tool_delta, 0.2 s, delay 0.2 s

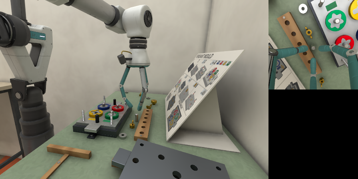R 13 179 466, 0 100 0, -37 0 93, 30, tips 0 -21 200, 18 11 199, -18 10 200. Base. Camera 1066, 0 24 97, 100 -2 0

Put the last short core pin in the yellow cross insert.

R500500533500500500499t500500500i500500500m500500500 B500500500
